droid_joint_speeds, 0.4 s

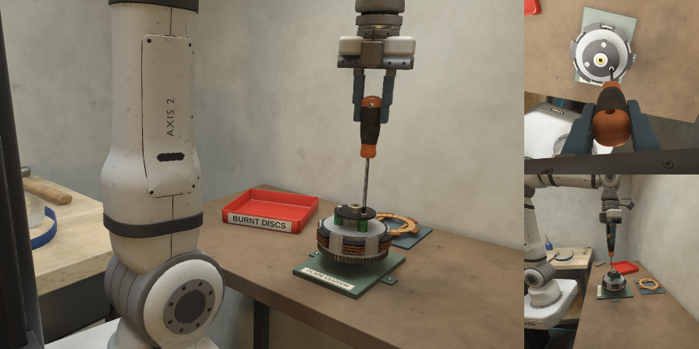R joints -1 -4 100 0 84 -26, 438 4 290, -1 0 -100, 45 -89 0, 31. Torso joints 392. Camera -158 -445 384, 61 75 -26, 78 -63 2

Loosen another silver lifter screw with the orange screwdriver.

[0.00, 0.00, 0.00, -0.01, -0.02, -2.23, 1.00, 0.000]
